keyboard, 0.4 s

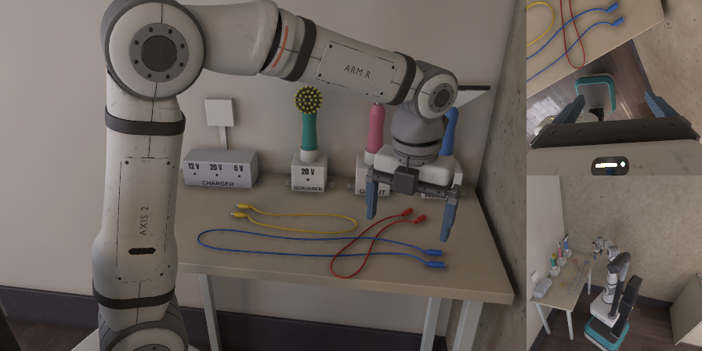R 210 439 596, 0 100 0, 83 0 -56, 110. Base. Camera 648, -3 49 87, 100 6 0

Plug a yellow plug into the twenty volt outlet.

> d1 f33
